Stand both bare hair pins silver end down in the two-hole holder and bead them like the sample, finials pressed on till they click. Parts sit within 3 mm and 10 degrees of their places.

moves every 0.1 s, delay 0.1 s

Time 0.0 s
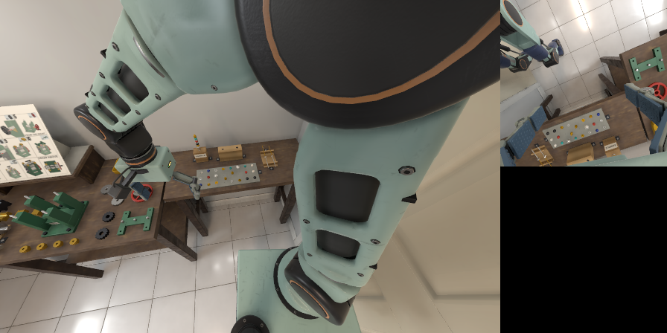C551 R445609312500600500400500499138e515499278

hold
B500502500
B501506501
B501512502
B502518502
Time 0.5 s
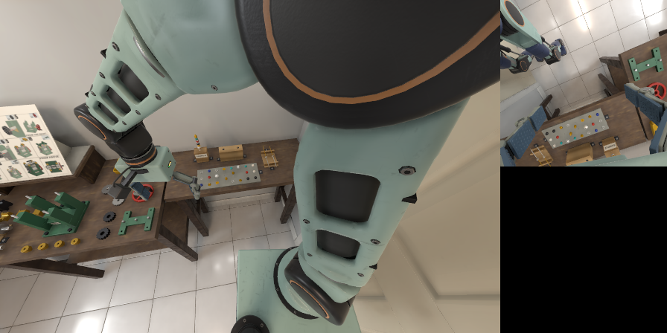C551 R445609312500600500400500499138e515499278

B502524502
B503528503
B503531504
B503534504
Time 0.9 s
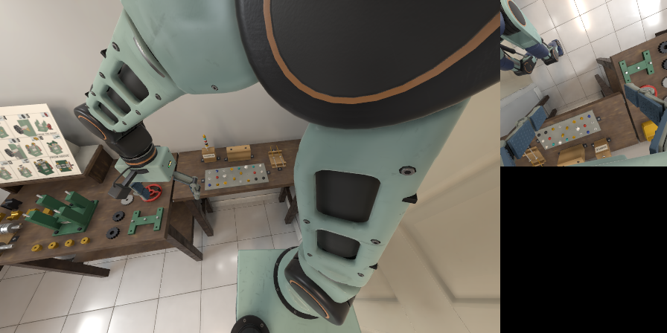C551 R445609312500600500400500499138e515499278

B503535504
B503535504
B503534504
B503533504
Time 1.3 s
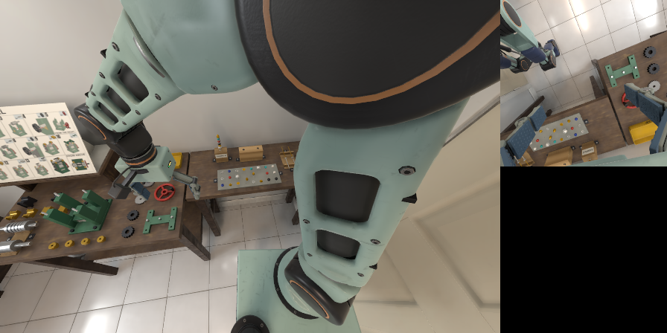C551 R445609312500600500400500499138e515499278

B503530504
B503526503
B502521503
B502516502
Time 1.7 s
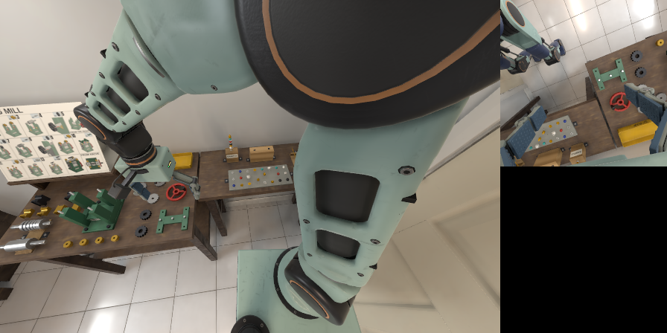C551 R445609312501600500400501499138e515499278

B501509501
B500504500
hold
hold
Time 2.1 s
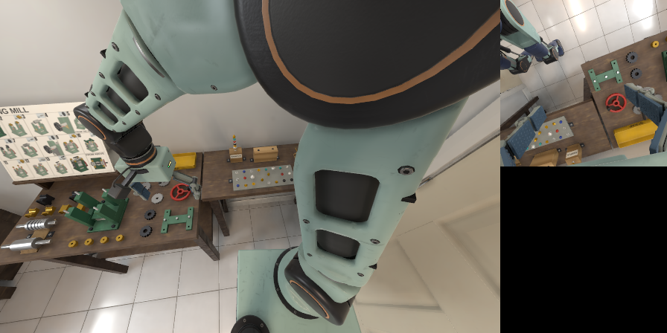C551 R445609312501600500400501499138e515499278

hold
hold
R504501503500503500460
R509503507500507500460
R521506517500515500460
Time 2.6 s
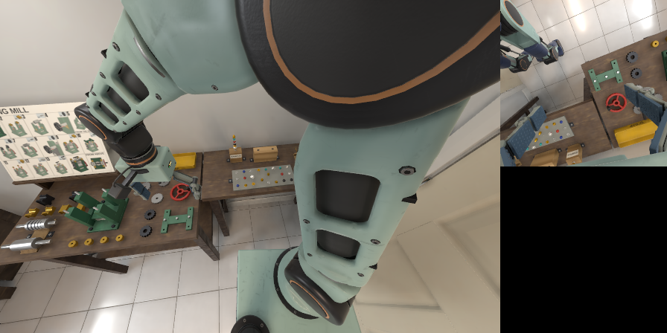C551 R446609313500600500400500502135e516499278

R533510526500524500460
R542513533500530501460
R546514536500533500460
R546515537500535500460
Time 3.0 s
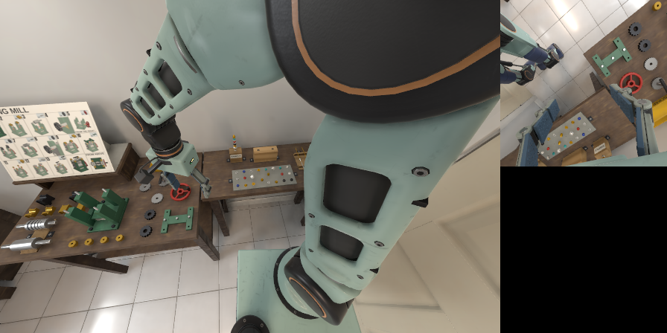C551 R461614325500600500408500538083e520498278

R546516537501536500460
R547517537501535499469
R547516537500535499500
R547518537500535499500
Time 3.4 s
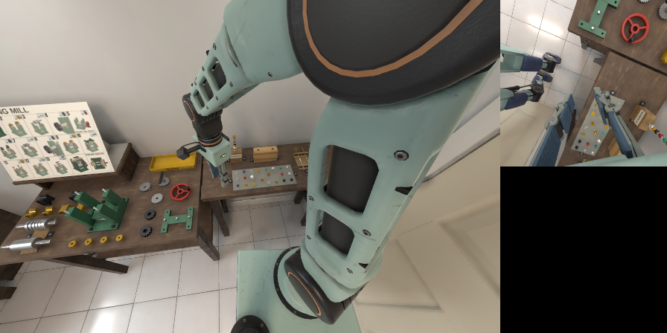C551 R481621340500600500440500580030e521499284

R546518537501535500500
R546518536501534500500
R546519536501533499500
R546520536500533499500
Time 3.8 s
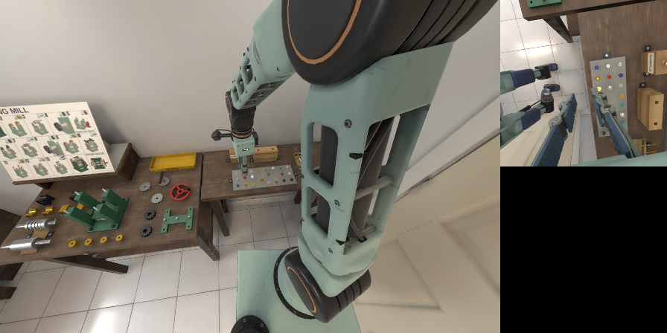C551 R501628356499600499488500599030e521502294

R546520536500532500500
R546520536501531500500
R545521535501530499500
R545522535501530499500
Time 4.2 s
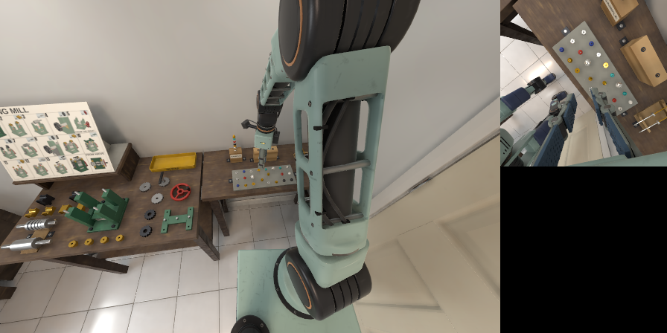C551 R521637371499600499535501594030e522509309

R544522535501528499500
R544522535501527500500
R545522535501527500500
R545523536501527499500
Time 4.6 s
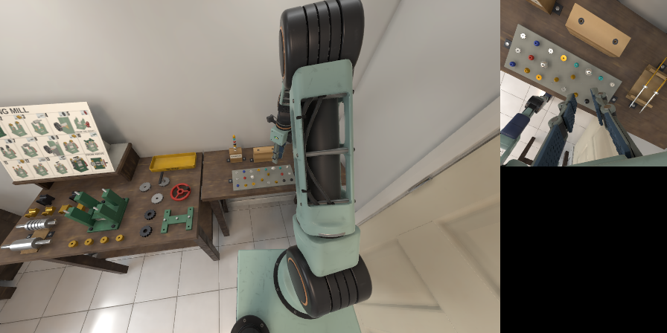C551 R541647386499600499571501570030e526521325

R544524535501526499500
R542524534501524500500
R541523533501523500500
R536521529501520500500
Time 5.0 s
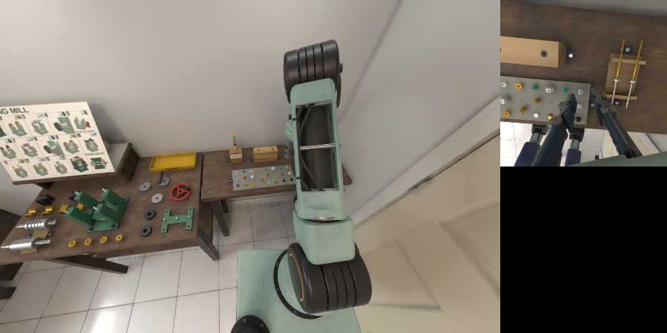C551 R560657401499600499592501538030e533538338

R530518524501517500500
R523513518502513499500
R516509513502509499500
R508505508501505500500
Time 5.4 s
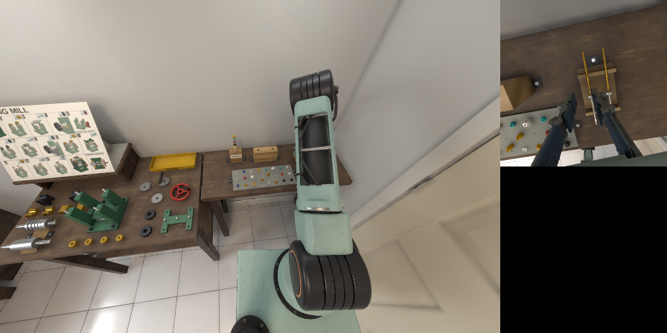C551 R572664411500600499599500516030e538549344

R504502504
hold
hold
hold
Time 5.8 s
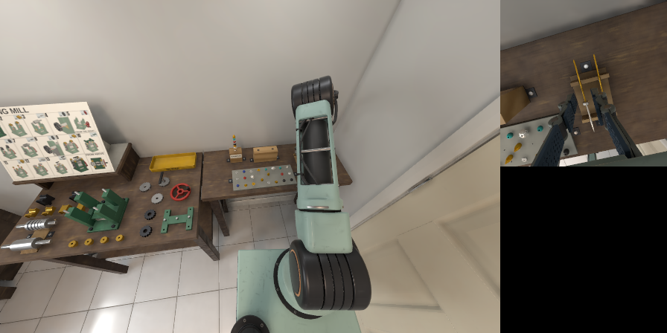C551 R574665412500600500599501513030e539551345

R499506499500500499486
R499512498
R499516498
R500516498499500500500
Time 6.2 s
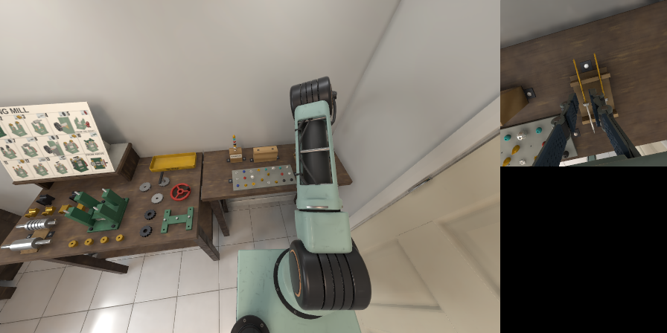C551 R573668412500600500599500513016e539552346

R500514499
R500511500
R500506500
hold
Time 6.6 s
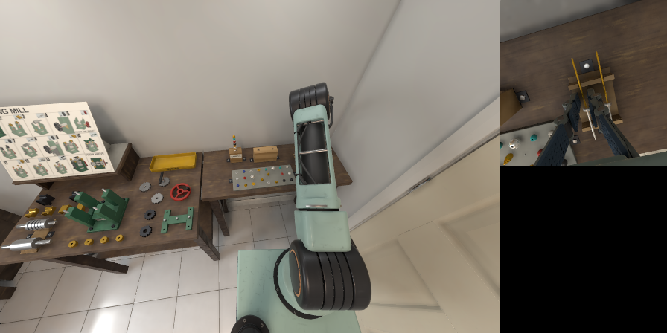C551 R573674411500600499599500513016e539556347

hold
R499500500500500500484
hold
R500501500
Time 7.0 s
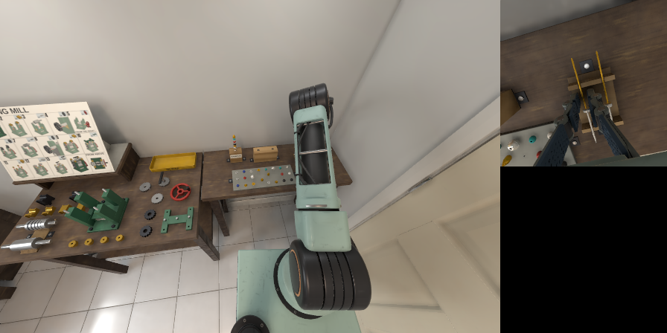C551 R573674411500600499599500513009e539556347

hold
hold
hold
hold
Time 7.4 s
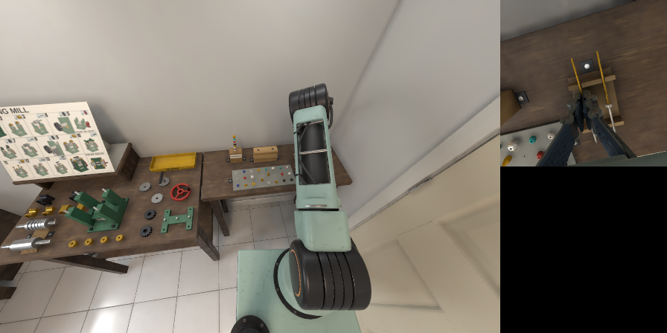C551 R573674411500600499599500513001e539556347

hold
R500495500
R500488500501500500500
R498476500504500499500
R495466500508501499500
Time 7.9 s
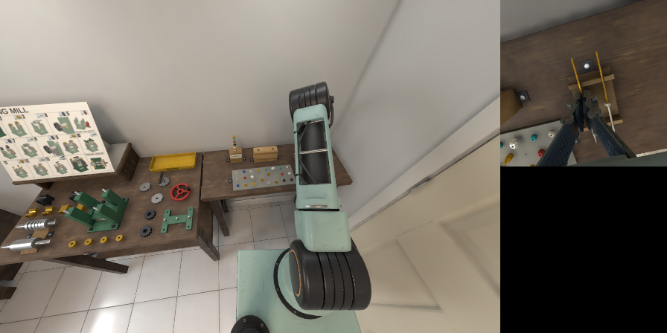C552 R573671411501600500599499513001e538551345

R488461501515501498500
R482462501522501497500
R477464500525500497500
R475468499525500498500
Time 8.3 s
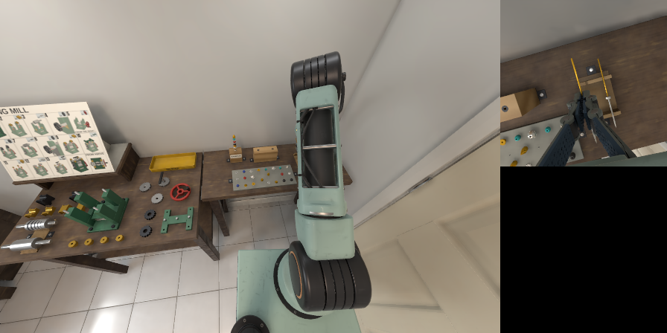C551 R567655412504596527599493510001e535528331

R478475498521500499500
R483483498516499499500
R485486499514499500500
R482486499516499501500e561497480
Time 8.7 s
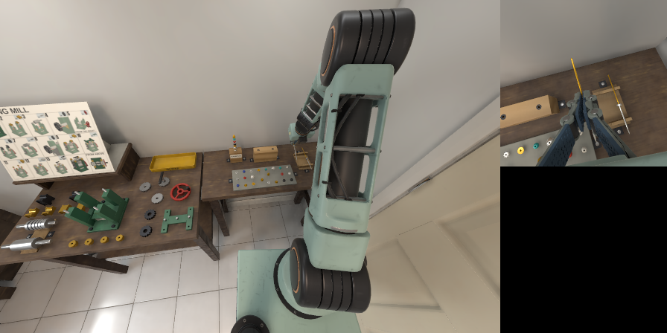C551 R558645411507584553599487508001e549517319

R477482500520497502500e561505483
R470481501523496503500e556514489
R465482501525495505500e554526498
R462485500526495506500e548537509
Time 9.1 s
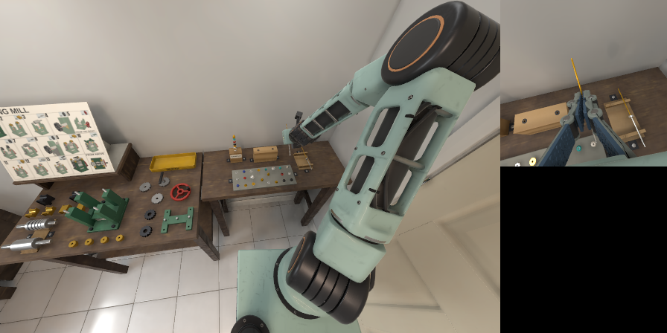C551 R548638410503565576599486508001e572522315

R461487499526494507500e540546518
R460491498526493508500e531554525
R462495498525493509500e523560529
R464498497523493509500e516561529
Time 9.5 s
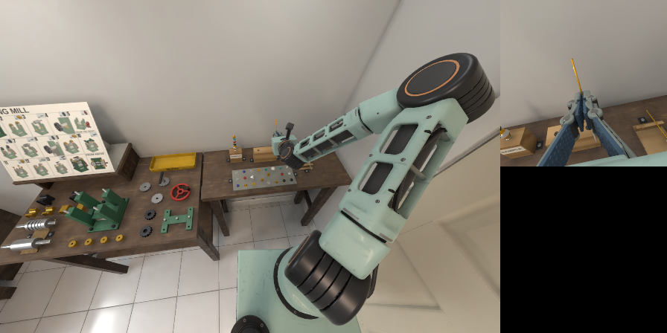C551 R532633409491533594599492512001e585542323

R469501497519493508500
R475503497516494507500
R481503498511495505500
R487503498507497503500
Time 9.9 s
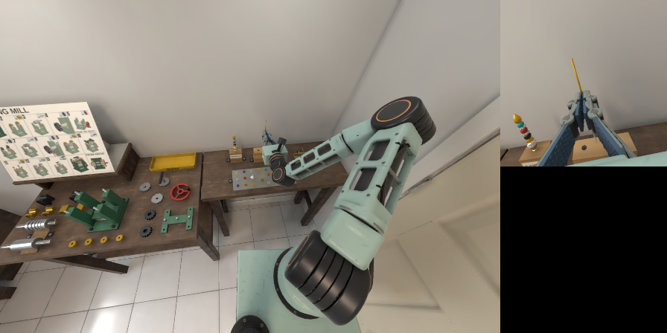C551 R520632408481506598598499519001e588562332

R493502499504498501500
R496502499
hold
hold
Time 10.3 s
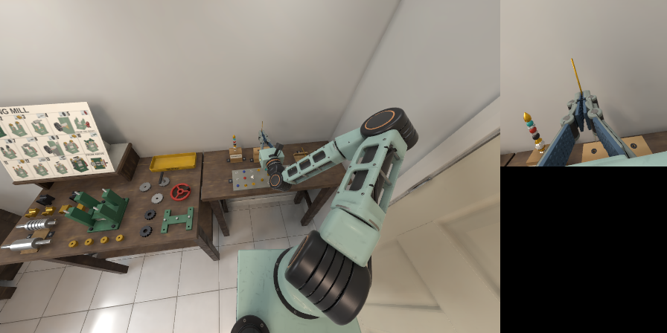C551 R517633408478500598598500522001e587565333

R500500500500500501500
hold
hold
R498502501500500499500
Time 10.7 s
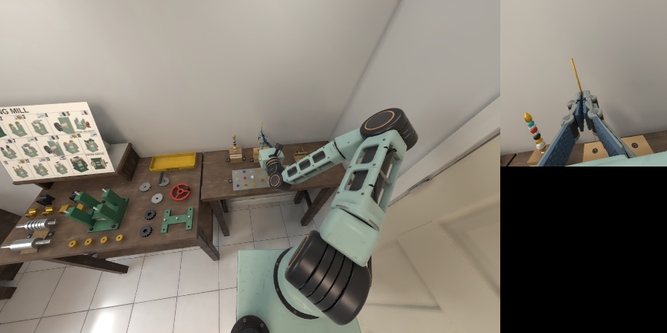C551 R517633408478500598598500522001e587565333

R496505501
R495509501499500499500
R494511501
R496511501499500499500
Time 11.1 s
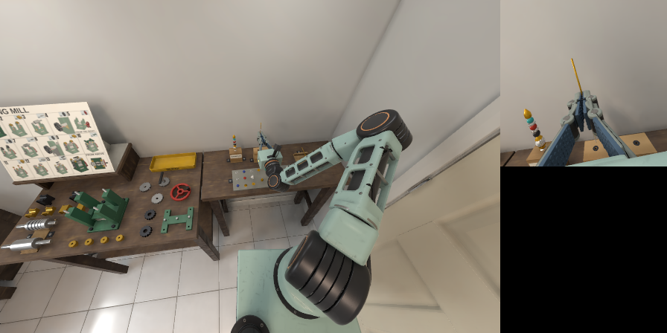C551 R515636409478501598598499522001e586568335

R499509501
R500506500
R500504500
hold
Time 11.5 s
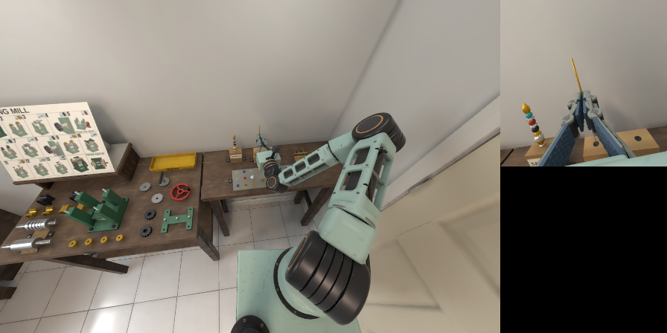C551 R514638409479501598598499521001e585570336

hold
R500503500
R500501500
R500500499
hold
R499502499
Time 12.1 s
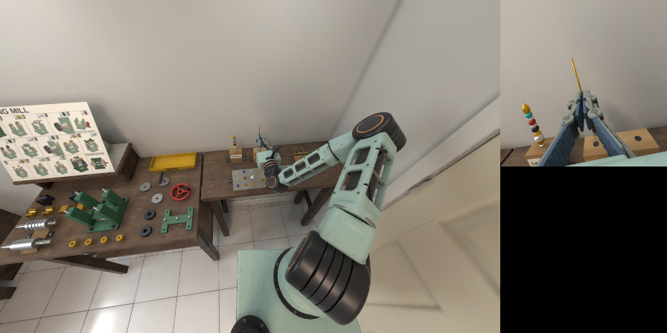C551 R514638408479502598598499522001e585570335

R500503500
R500503500
R500502500
hold
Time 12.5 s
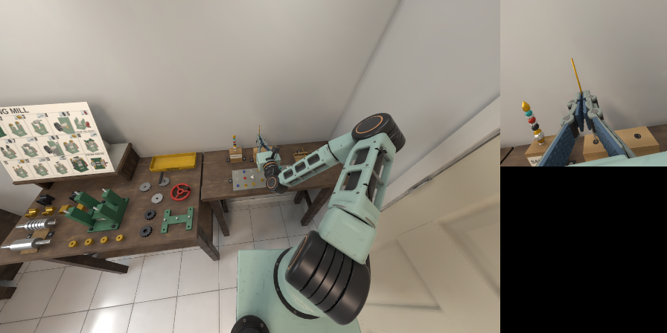C551 R514639408479502598598499521001e585571336

hold
hold
R500505500
R500511500
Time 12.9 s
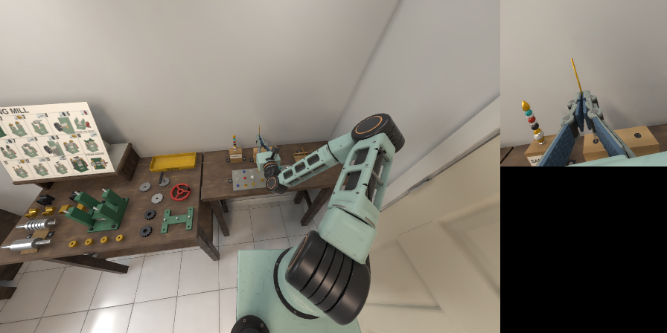C551 R514640409479502598598499521001e585571336

R500518500e496514505
R500524500e495519506
R500527500e494523506
R500527500
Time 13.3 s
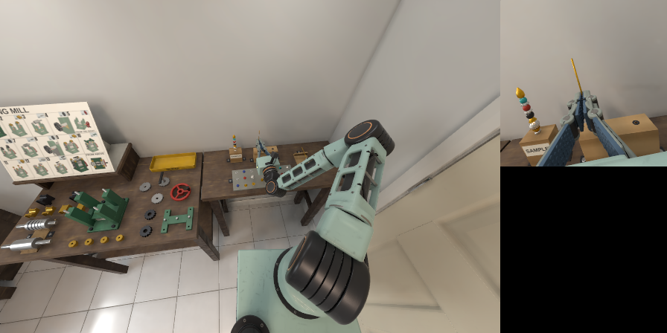C551 R514649408479501598598499521001e583579338

R500521500
R500514500
R500507500499500500500
R500503500499500500512
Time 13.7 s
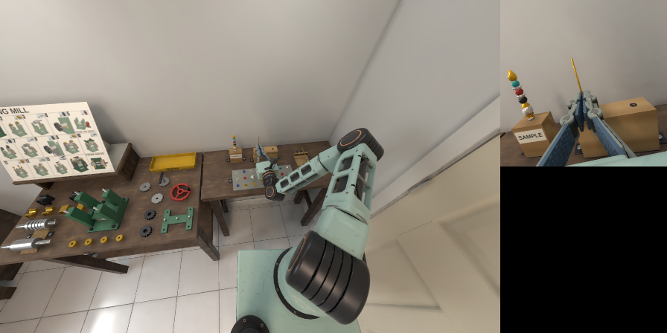C551 R514656408479502598598499522001e582585339

R500502500500500500500
hold
hold
hold
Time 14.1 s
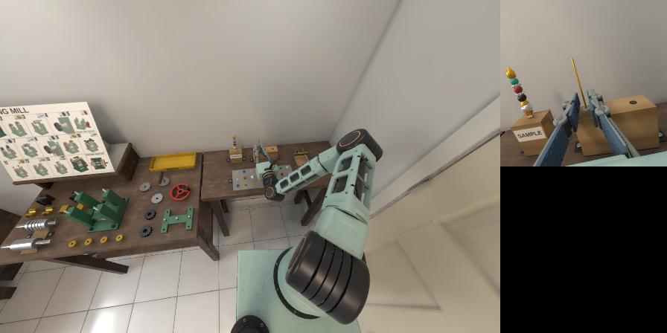C551 R514656408478502598598499522018e582586339

hold
R501499497
R502499491
R506497480
R512495474498501499512
R526491484488504494500
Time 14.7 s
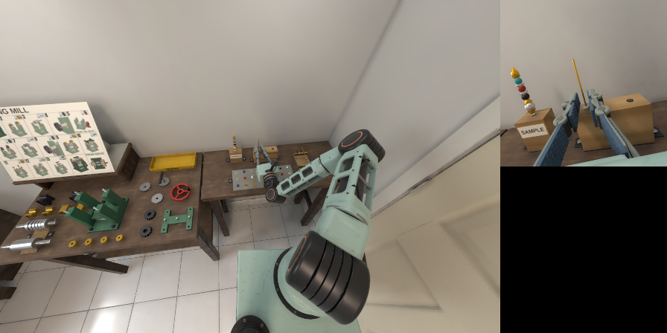C551 R516656402479502598598499521018e586584337

R540489500476508489500e510421481
R550489509469510488500e499399473
R555494511467510489500e486399467
R558499513466509490500
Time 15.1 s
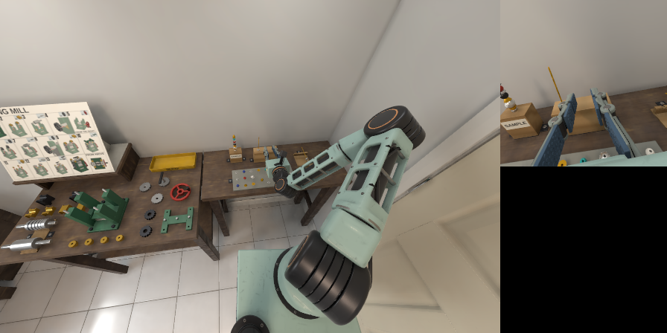C551 R534652402493538592599490512030e586547326

R557501513466508492500
R542502509473506496500
R526502506482503499500
R521505504486502499500
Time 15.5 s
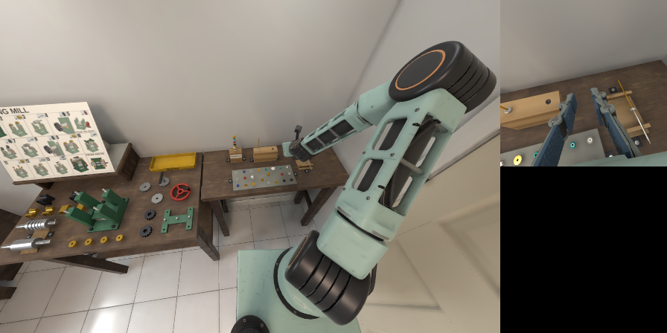C551 R555652407506573568599485508030e572526319

R521505504486502499500
R520506503486502499500
R519507504487502500500
R518506506488501500500
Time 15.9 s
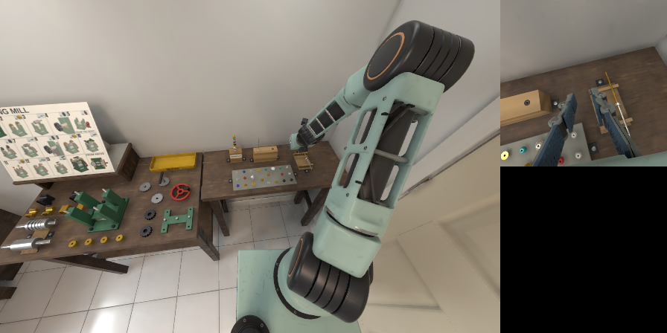C551 R564655408507585552599486508030e554523324

R517506505488501500500
R517506504487501500500
R519508503487501500500
R520509503486501500500
